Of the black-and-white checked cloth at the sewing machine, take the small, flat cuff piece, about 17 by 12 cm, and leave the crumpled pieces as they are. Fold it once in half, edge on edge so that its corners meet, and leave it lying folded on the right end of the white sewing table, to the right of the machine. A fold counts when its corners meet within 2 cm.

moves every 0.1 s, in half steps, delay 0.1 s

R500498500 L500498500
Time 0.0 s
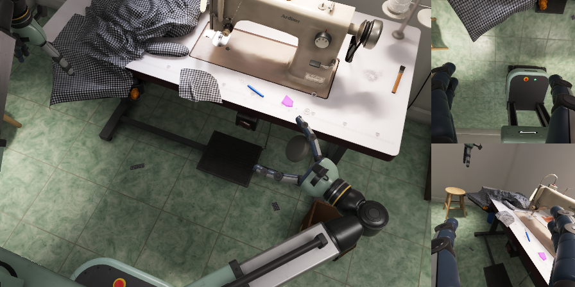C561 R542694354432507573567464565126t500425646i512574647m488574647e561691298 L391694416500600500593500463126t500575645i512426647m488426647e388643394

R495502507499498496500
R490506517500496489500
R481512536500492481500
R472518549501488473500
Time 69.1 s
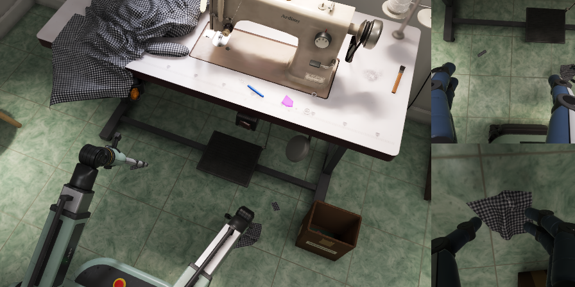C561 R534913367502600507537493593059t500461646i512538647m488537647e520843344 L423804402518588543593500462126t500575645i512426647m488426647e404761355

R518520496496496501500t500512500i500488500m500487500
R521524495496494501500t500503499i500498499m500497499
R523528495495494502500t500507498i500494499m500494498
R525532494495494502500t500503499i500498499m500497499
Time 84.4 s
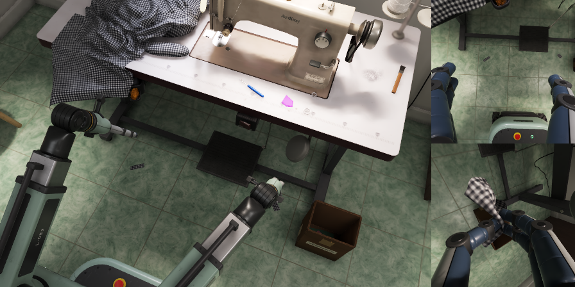C561 R555795368528587542548450572000t500491645i512502646m488502646e521743324 L423750402518588543593500462126t500575645i512426647m488426647e404706355

R500446500e500448500 L498446499e500448500
R500446500e500448500 L498446499e500448500
R500444500e500446500 L500446500e500446500
R500442500e500444500 L499442502e502444501
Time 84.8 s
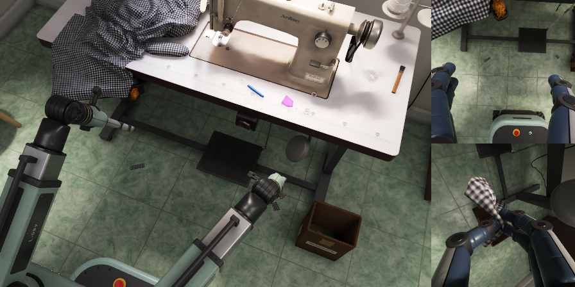C561 R555786368528587542548450572000t500491645i512502646m488502646e521734324 L423740402518588543593500462126t500575645i512426647m488426647e404697355

R500444500e500446500 L500444500e502446501
R500446500e500448500 L500446500e500446500
R500442500e500444500 L500442500e500444500
R500446500e500448500 L500446500e500448500
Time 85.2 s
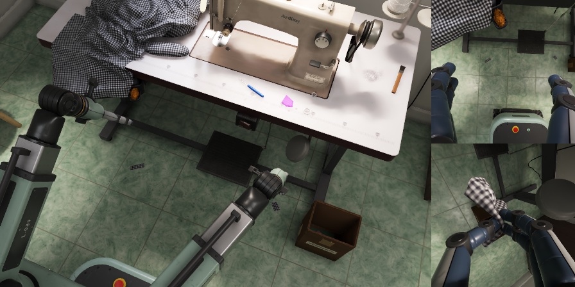C561 R555777368528587542548450572000t500491645i512502646m488502646e521724324 L423731402518588543593500462126t500575645i512426647m488426647e404687355

R500452500e500454500 L500454500e500454500
R500450500e500450500 L500450500e500452500
R500450500e500450500 L500450500e500450500
R500444500e500446500 L500444500e500446500
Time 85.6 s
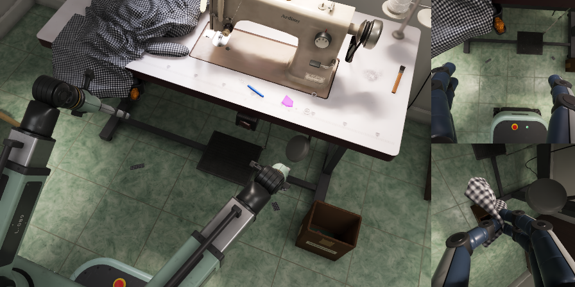C561 R555768368528587542548450572000t500491645i512502646m488502646e521716324 L423723402518588543593500462126t500575645i512426647m488426647e404679355

R500446500e498448499 L498446499e500448500
R500444500e498446499 L498446499e500446500
R498444499e498446499 L498444499e500446500
R498446499e498448499 L500446500e500446500
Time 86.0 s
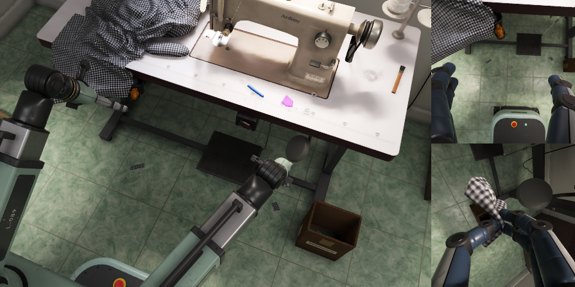C561 R555759368528587542548450572000t500491645i512502646m488502646e521707324 L423714402518588543593500462126t500575645i512426647m488426647e404670355

R499452502i500490495e500452500 L500450500e502450501
R499458502e499458502 L500458500e500458500
R500466500e500466500 L500466500e500466500
R498474499 L500474500
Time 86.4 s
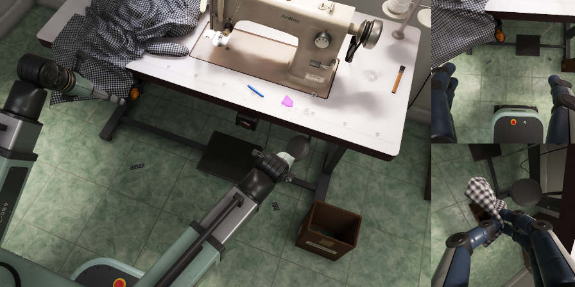C561 R555752368528587542548450572000t500491645i512502646m488502646e521699324 L423706402518588543593500462126t500575645i512426647m488426647e404662355

R500482500 L500482500
R500490500
hold
hold
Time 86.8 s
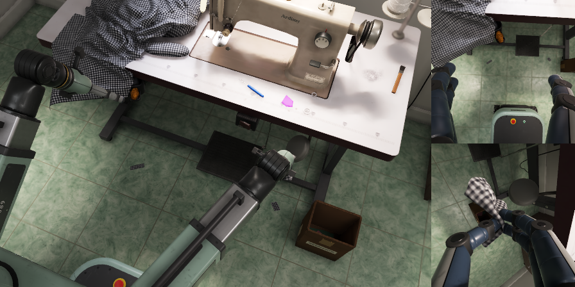C561 R555750368528587542548450572000t500491645i512502646m488502646e521697324 L423704402518588543593500462126t500575645i512426647m488426647e404661355

hold
hold
hold
hold
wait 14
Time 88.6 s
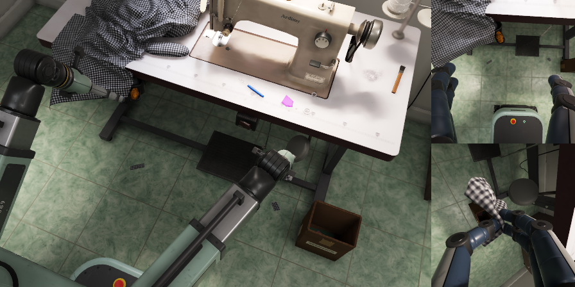C561 R555750368528587542548450572000t500491645i512502646m488502646e521697324 L423704402518588543593500462126t500575645i512426647m488426647e404661355

hold
hold
hold
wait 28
R506484500503502499500
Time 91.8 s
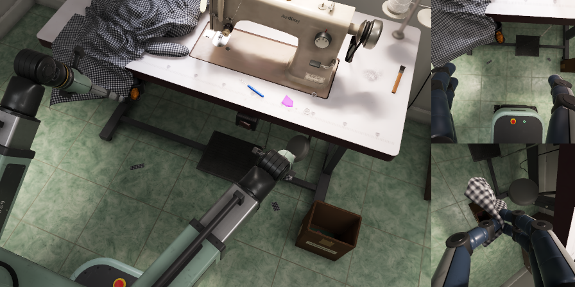C561 R555750368528587542548450572000t500491645i512502646m488502646e521697324 L423704402518588543593500462126t500575645i512426647m488426647e404661355

R515466499506502496500
R525442501508504494500
R533426501512504491500
R542412502514506490500
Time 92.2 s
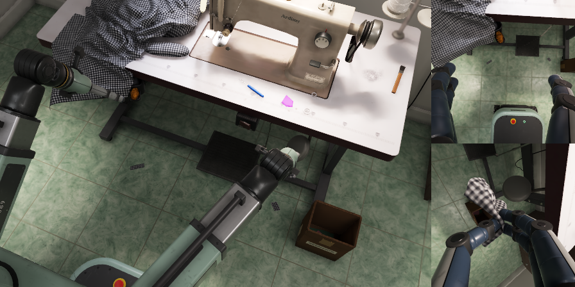C561 R557744368530585544548447570000t500491645i512502646m488502646e522694323 L423704402518588543593500462126t500575645i512426647m488426647e404661355

R548402502517508489500
R555400507517508489500
R563404514517508487500
R573418526520506486500
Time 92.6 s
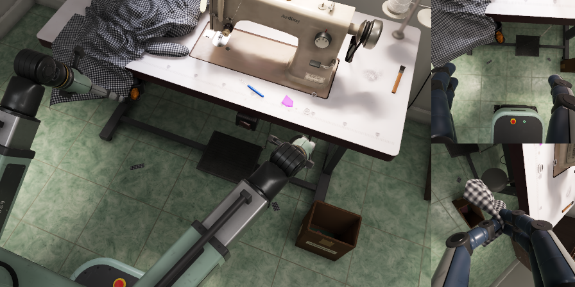C561 R567726369538577551547437562000t500491645i512502646m488502646e526682321 L423704402518588543593500462126t500575645i512426647m488426647e404661355

R584432539523506483500
R591452549523504483500
R594466557524504481500
R597480562522504480500
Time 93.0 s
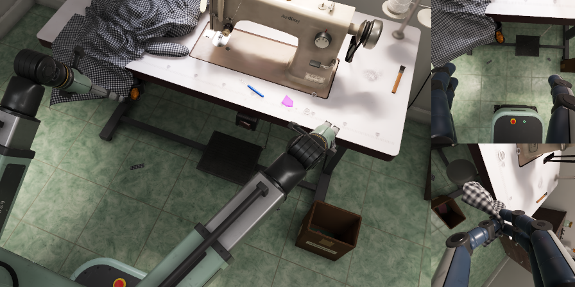C561 R582716377547566559542425551000t500491645i512502646m488502646e536680324 L423704402518588543593500462126t500575645i512426647m488426647e404661355

R595488568522504480500
R590498575524504481500
R584504579524502481500
R579516583526502480500
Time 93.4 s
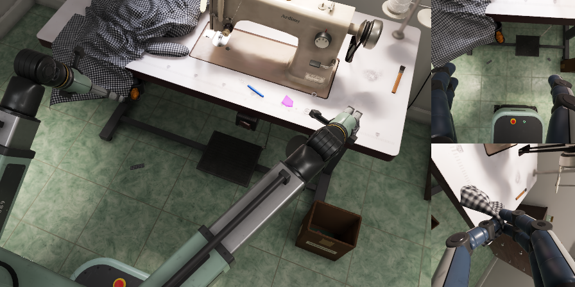C561 R599715389554553565534415540000t500491645i512502646m488502646e547685333 L423704402518588543593500462126t500575645i512426647m488426647e404661355

R572520585524500479500
R562526582524500479500
R552526574521500482500
R540522561518500485500
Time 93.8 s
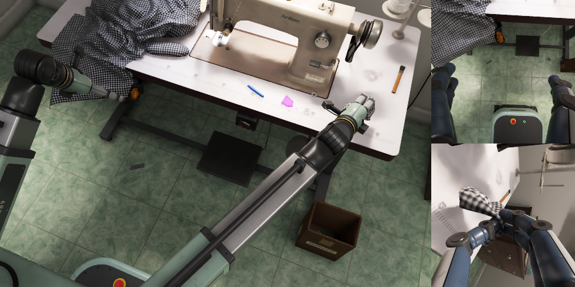C561 R610718403560537571524407528000t500491645i512502646m488502646e556696343 L423704402518588543593500462126t500575645i512426647m488426647e404661355

R530518547513500488500
R517510529509500493500
R508504513
hold
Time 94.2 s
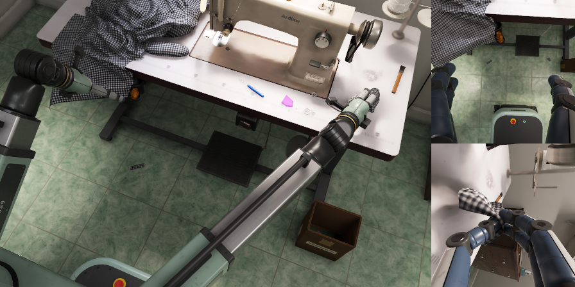C561 R615721409561529573519404522000t500491645i512502646m488502646e559702347 L423704402518588543593500462126t500575645i512426647m488426647e404661355

R500498500
hold
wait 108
R490502505501492498500
R480504508503486497500
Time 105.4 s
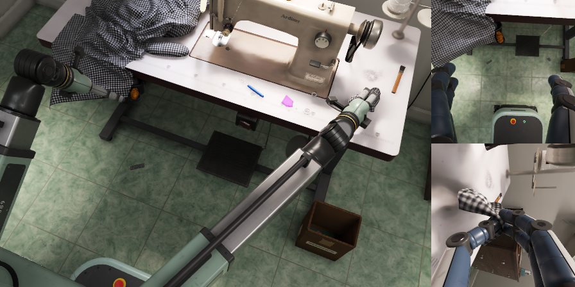C561 R614721410561529574518404522000t500491645i512502646m488502646e559702347 L423704402518588543593500462126t500575645i512426647m488426647e404661355

R470508513506478496500
R466508511508474494500
R475516504506478496500
R488522492503484497500
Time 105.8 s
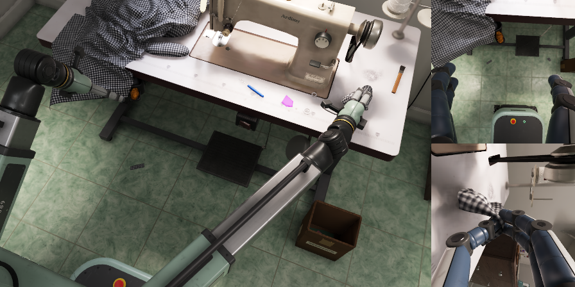C561 R610723412553525581514403521000t500491645i512502646m488502646e559705345 L423704402518588543593500462126t500575645i512426647m488426647e404661355

R500524481500492500500
R510524472497496501500
R518520466495500502500
R521516465495502502500
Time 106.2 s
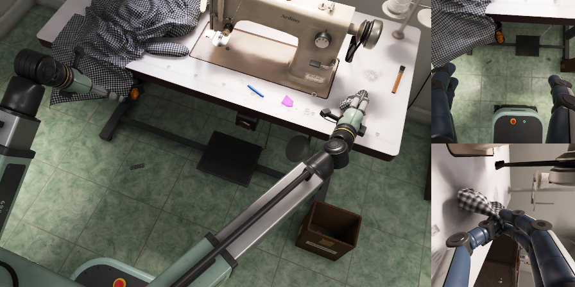C561 R610727408549526584513403522000t500491645i512502646m488502646e562710340 L423704402518588543593500462126t500575645i512426647m488426647e404661355

R521512465495504502500
R521512465495504502500
R520510467
R518510474497502503500
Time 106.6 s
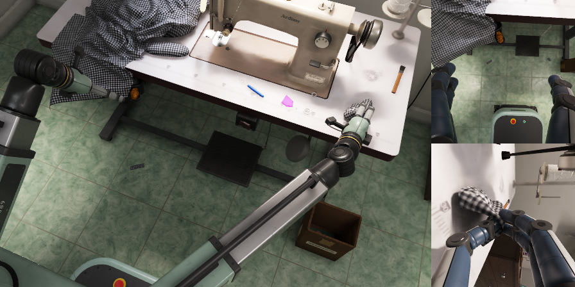C561 R614730402550529582515404525000t500491645i512502646m488502646e564710336 L423704402518588543593500462126t500575645i512426647m488426647e404661355

R510506484497502501500
hold
R501498496
hold
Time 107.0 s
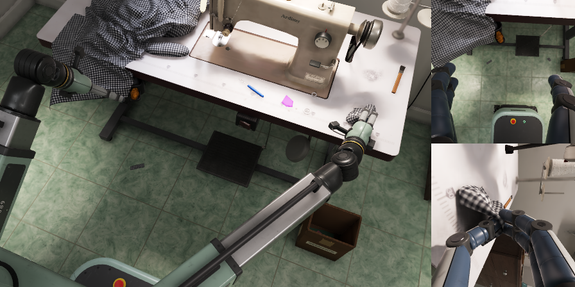C561 R615731400550530581515405526000t500491645i512502646m488502646e565710335 L423704402518588543593500462126t500575645i512426647m488426647e404661355

hold
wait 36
R494502494497498503500
R486508485492494506500
R481512476488492509500
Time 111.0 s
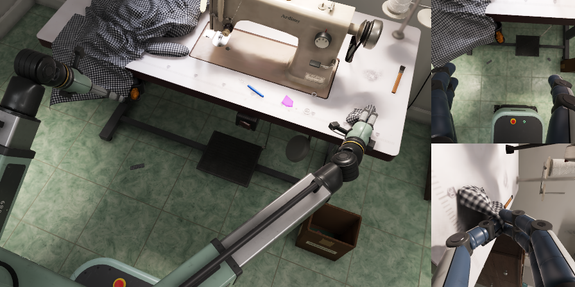C561 R615731399549532581516405527000t500491645i512502646m488502646e565710334 L423704402518588543593500462126t500575645i512426647m488426647e404661355

R478514471484490509500
R478514471481490510500
R478516471480488510500
R478516471479488512500
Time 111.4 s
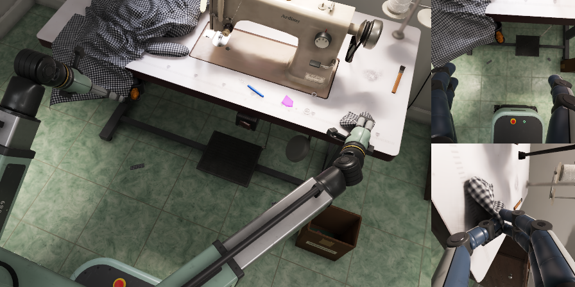C561 R611734394542542580520409537000t500491645i512502646m488502646e565707330 L423704402518588543593500462126t500575645i512426647m488426647e404661355

R479516469477488511500
R482512472477488511500
R485510478480490510500
R490506486
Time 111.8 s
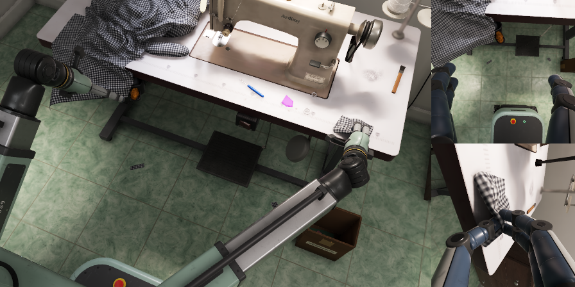C561 R607737389534555577522416550000t500491645i512502646m488502646e566703328 L423704402518588543593500462126t500575645i512426647m488426647e404661355

hold
R497500497
hold
hold
hold
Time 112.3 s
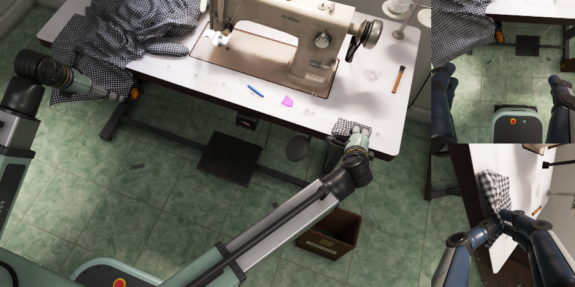C561 R607738388532557576523418552000t500491645i512502646m488502646e567702327 L423704402518588543593500462126t500575645i512426647m488426647e404661355

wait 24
R498498495492498504500
R495498490485496505500
R493498483480496508500
R493500483476496508500
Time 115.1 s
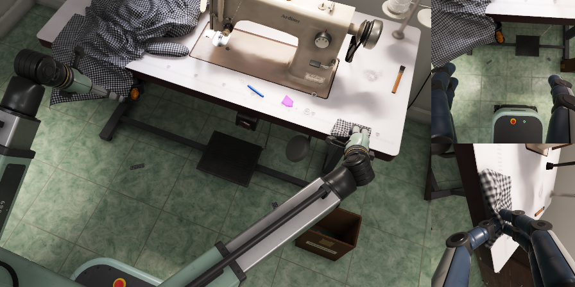C561 R606738387530562572524422558000t500491645i512502646m488502646e568700328 L423704402518588543593500462126t500575645i512426647m488426647e404661355

R495504485475498510500
R495506490473498510500
R498506495478498509500
R499504496481498506500
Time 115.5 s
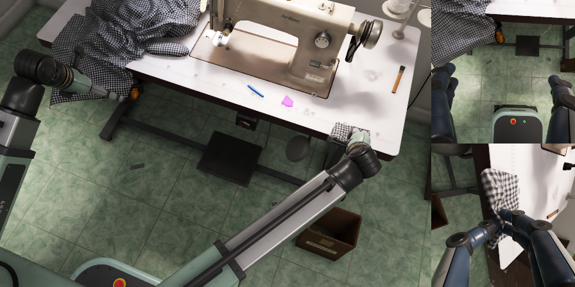C561 R605740384525574563527432569000t500491645i512502646m488502646e570695331 L423704402518588543593500462126t500575645i512426647m488426647e404661355

R499504497488500504500
hold
hold
R500498500
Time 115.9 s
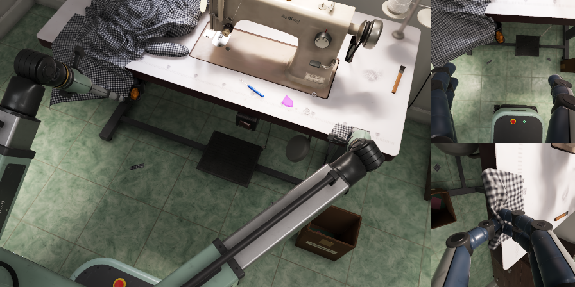C561 R605741384523577559528437572000t500491645i512502646m488502646e571694333 L423704402518588543593500462126t500575645i512426647m488426647e404661355

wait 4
R498500499
R498502499
hold
R500502500
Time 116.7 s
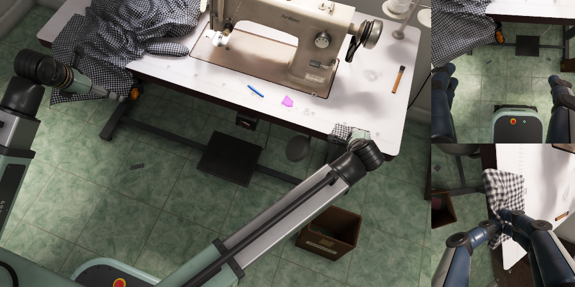C561 R605741384523577559528437572000t500491645i512502646m488502646e571694333 L423704402518588543593500462126t500575645i512426647m488426647e404661355

hold
hold
R500500500
R500502500
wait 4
R499502502
hold
hold
hold
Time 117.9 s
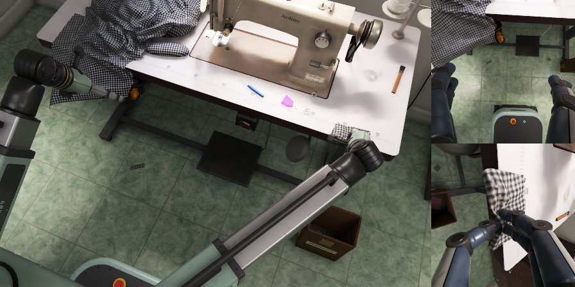C561 R605741384523577559528436572000t500491645i512502646m488502646e571695333 L423704402518588543593500462126t500575645i512426647m488426647e404661355

R500502500
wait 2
Rt500494500
Rt500493500
Rt500492500
Rt500491500
Rt500491501
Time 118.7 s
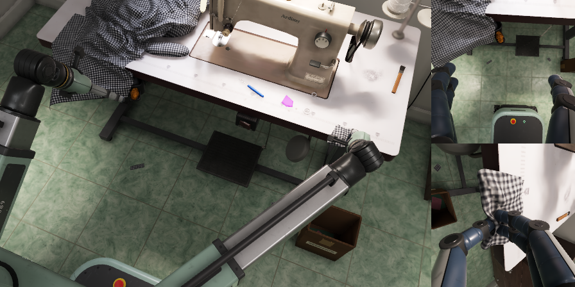C561 R605742384523577559528437572000t500481645i512494642m488494642e571695333 L423704402518588543593500462126t500575645i512426647m488426647e404661355

Rt500490501
Rt500490500
Rt500490500
Rt500490500
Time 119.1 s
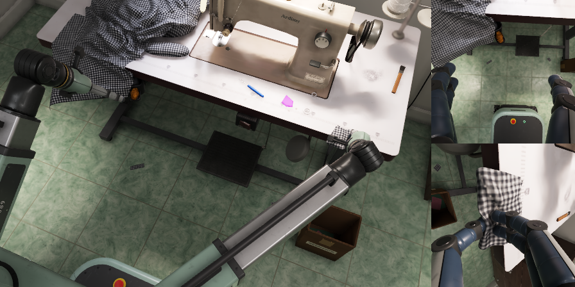C561 R605742384523577559528437572006t500469646i512492641m488492641e571695333 L423704402518588543593500462126t500575645i512426647m488426647e404661355

Rt500492500
hold
hold
hold
hold
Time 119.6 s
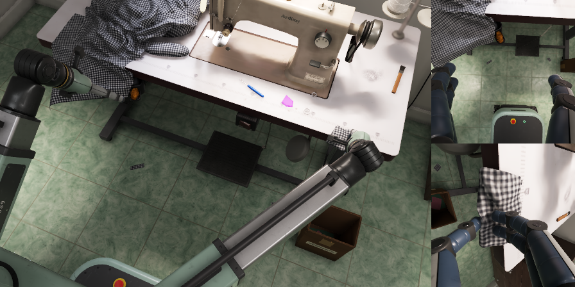C561 R605742384523577559528437572014t500461646i512492641m488492641e571695333 L423704402518588543593500462126t500575645i512426647m488426647e404661355

Ri500507502m500507502
hold
Ri500507502m500507502
Ri500507503m500508503
Ri500508503m500508503
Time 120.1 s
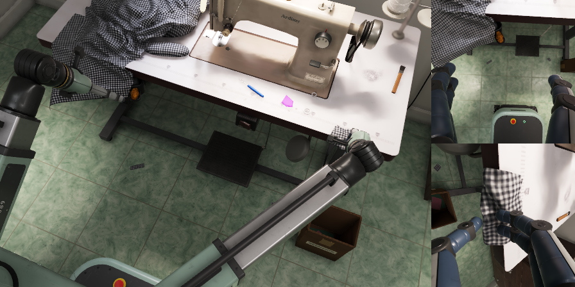C561 R605742384523577559528437572021t500461646i512499643m488499643e571695333 L423704402518588543593500462126t500575645i512426647m488426647e404661355

Ri500507502
hold
hold
hold
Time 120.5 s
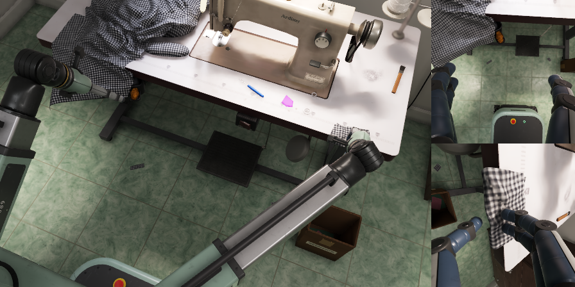C561 R605742384523577559528437572027t500461646i512506645m488505645e571695333 L423704402518588543593500462126t500575645i512426647m488426647e404661355

hold
Rt500486499
Rt500493501
Rt500491500
Rt500492500
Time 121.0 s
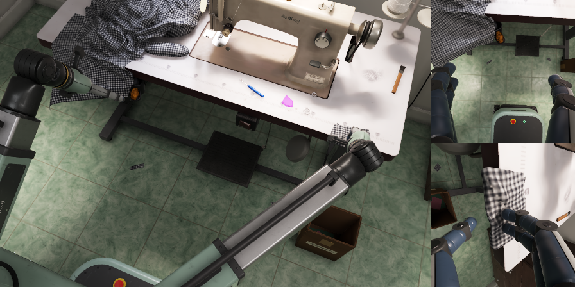C561 R605742384523577559528437572036t500452646i512506645m488505646e571695333 L423704402518588543593500462126t500575645i512426647m488426647e404661355

Rt500491499
Rt500493500
Rt500495500
Rt500496500
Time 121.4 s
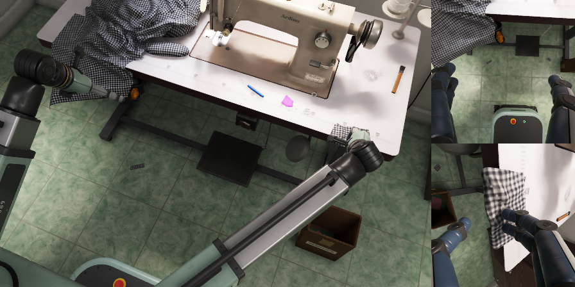C561 R605742384523577559528437572046t500443646i512506645m488505646e571695333 L423704402518588543593500462126t500575645i512426647m488426647e404661355

Rt500496500
Rt500496500
Rt500496500
Rt500496500
Rt500496500
Rt500496500
R498500499t500496500
Rt500496499
R498502499t500495499
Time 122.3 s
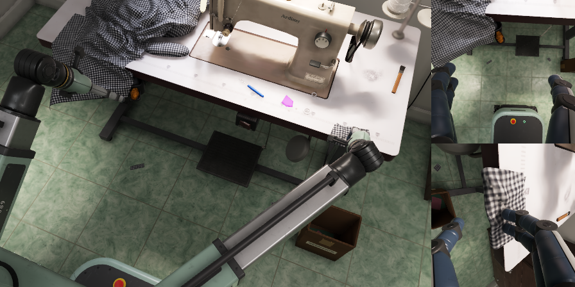C561 R605742384523577559528437572056t500433646i512506645m488506646e571695333 L423704402518588543593500462126t500575645i512426647m488426647e404661355

Rt500495499
hold
R499502502t500496499
Rt500496499
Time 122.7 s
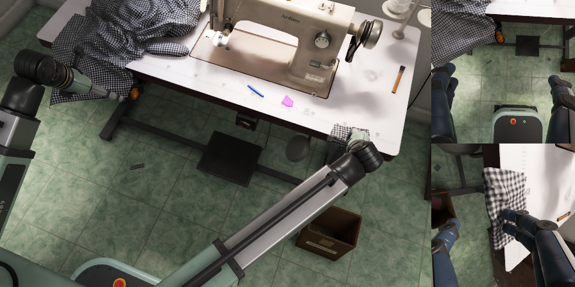C561 R605742384523577559528436572064t500426644i512506645m488506646e571695333 L423704402518588543593500462126t500575645i512426647m488426647e404661355

Rt500496499
Rt500496499
Rt500496499
Rt500496499
Rt500496498
Rt500495498
Rt500495498
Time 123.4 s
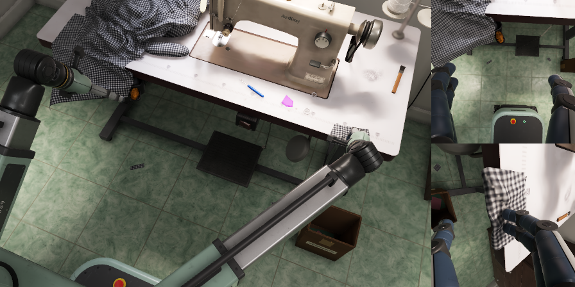C561 R605742384523577559528436572071t500418642i512507645m488507646e571695333 L423704402518588543593500462126t500575645i512426647m488426647e404661355

hold
R502502505502500501500t500495497
R507502509506502500500t500493496
R510502514510504497500
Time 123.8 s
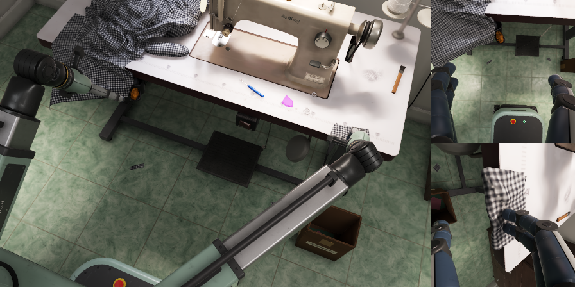C561 R605742384523577560528436571077t500413639i512506645m488506646e571696333 L423704402518588543593500462126t500575645i512426647m488426647e404661355

R513502517510506495500t500495497
R513502517510506495500t500497498
R513502517512506496500
R511502517512506496500t500499500
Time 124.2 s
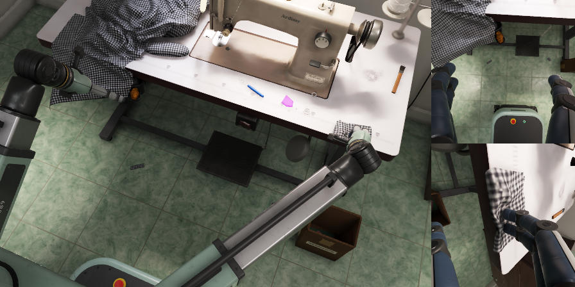C561 R608742387527572564529431566083t500406635i512506645m488506646e571698333 L423704402518588543593500462126t500575645i512426647m488426647e404661355

R510500514510504495500
R507500511
hold
Rt500499500
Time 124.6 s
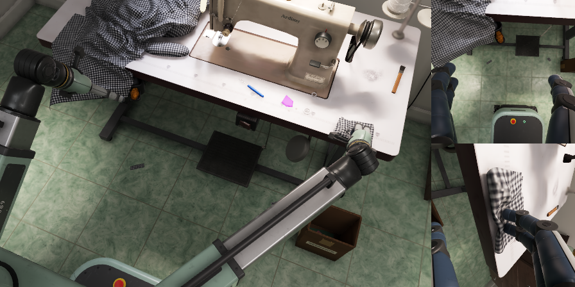C561 R609743389530568566529427562083t500406635i512506645m488506646e571700334 L423704402518588543593500462126t500575645i512426647m488426647e404661355

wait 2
R502500501502502501500
R505500504503504499500
R508502507505506498500t500499500
R511502510508508494500
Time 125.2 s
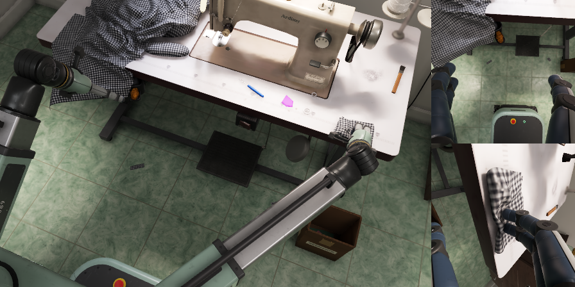C561 R610743389531568567529426561084t500406635i512506645m488507646e570701334 L423704402518588543593500462126t500575645i512426647m488426647e404661355

R512502513510510495500
R514502514510512495500t500501501
R516502514510510495500t500501500
R516502514511510493500
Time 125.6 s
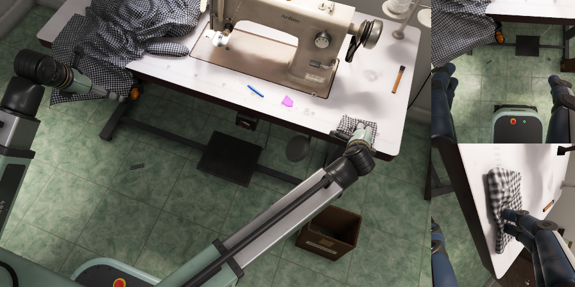C561 R612743391537563568530422555084t500406635i512506645m488507646e569704335 L423704402518588543593500462126t500575645i512426647m488426647e404661355

R514502514511510493500t500499500
R512502513510508495500t500502502
R509500510508506496500t500503503
R506500506t500501501
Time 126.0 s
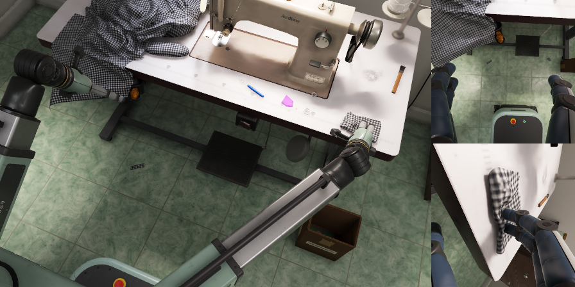C561 R615743393542558570530418549083t500407635i512507645m488507646e569707336 L423704402518588543593500462126t500575645i512426647m488426647e404661355

hold
R499500502
Rt500499499
Rt500499499
R500498500t500499499
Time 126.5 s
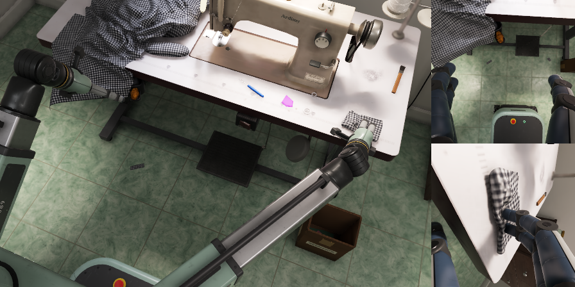C561 R615743394544556570530417548083t500407636i512507645m488507646e569707336 L423704402518588543593500462126t500575645i512426647m488426647e404661355

R500492500t500498499
R499484502497500501500
R499474502496502501500
R498466499495502502500
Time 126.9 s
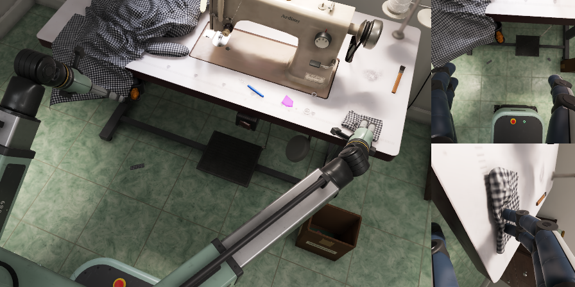C561 R615742394543557570530418548084t500405634i512507645m488506646e569705336 L423704402518588543593500462126t500575645i512426647m488426647e404661355

R497464497492502504500
R498466495492502506500
R497474497
hold
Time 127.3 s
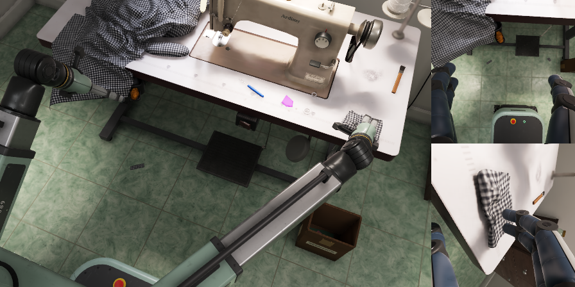C561 R615737394543561567533421551084t500405634i512507645m488506646e569698338 L423704402518588543593500462126t500575645i512426647m488426647e404661355

hold
hold
R491482488495504502500t500510507i500519503m500519503
R483462477489506507500t500532512i500549502m500550502
